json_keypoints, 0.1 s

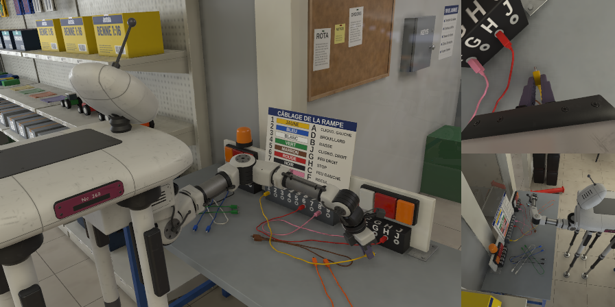R 758 -383 38, 37 -19 -91, -46 -89 -1, 12. Base. Camera -255 -865 800, 63 69 -35, 72 -69 -6
{"arm": {"points": [713.2, -361.0, 147.4, 765.4, -369.3, 38.5, 750.6, -397.6, 38.2]}, "base": [0.0, 0.0, 0.000]}

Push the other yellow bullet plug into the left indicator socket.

{"arm": {"points": [712.9, -358.3, 198.4, 762.5, -371.4, 89.5, 753.3, -389.2, 89.3]}, "base": [-0.1, 0.0, 0.000]}
